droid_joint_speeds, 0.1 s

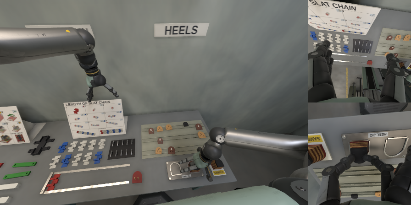R joints 44 70 -82 130 -70 -34 55, 283 -295 881, 1 0 -100, 3 100 0, 18, tips 0 -21 145, 23 102 129, 0 15 145, -23 99 133. L joints 121 21 -128 71 -75 36 -135, 639 222 1197, 0 0 -100, 0 -100 0, 126, tips 0 76 145, 23 -74 147, 0 -74 147, -23 -74 147. Torso joints 863. Base. Camera 134 -11 1594, 71 -10 -69, -14 -99 0

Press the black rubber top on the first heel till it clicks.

[-0.01, -0.02, -0.01, -0.02, 0.01, -0.01, -0.01, 0.84, 0.000, 0.022, -0.007, 0.000, 0.000, 0.000, 0.000, -0.018, -0.009, 0.000, 0.000, 0.000, 0.00, -0.01, -0.01, -0.02, 0.00, 0.01, -0.01, 0.00, 0.000, 0.000, 0.000, 0.000, 0.000, 0.000, 0.000, 0.000, 0.000, 0.000, 0.000, 0.000, -0.002, 0.000, 0.000, 0.00]
